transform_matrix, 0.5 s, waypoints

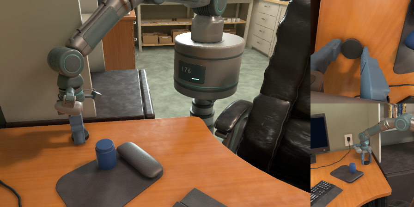R 782 -31 12, 6 6 -100, 57 82 9, 54. Camera 1096 528 468, -68 -55 -48, -63 78 -1
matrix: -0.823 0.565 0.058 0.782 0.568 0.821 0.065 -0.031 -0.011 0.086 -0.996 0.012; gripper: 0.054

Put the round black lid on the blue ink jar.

matrix: -0.995 0.100 0.015 0.774 0.101 0.992 0.079 -0.005 -0.007 0.080 -0.997 0.059; gripper: 0.044
